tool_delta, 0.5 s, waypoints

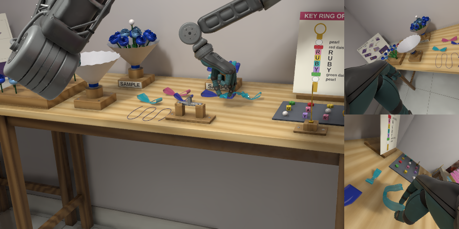R 143 493 1527, -1 100 0, 93 1 -38, 9, tips 15 30 125, 15 64 126, 7 44 64, -10 42 56. L -275 283 1247, 0 100 0, 38 0 -93, 96, tips 15 12 123, 21 -106 124, 4 -106 125, -13 -107 122. Base. Camera 1348, -2 34 94, 100 6 0

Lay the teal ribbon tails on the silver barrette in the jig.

R485490475500500505491t501509498i501491498m500501498r500500500 L500500499500500500500t500500500 B500500500
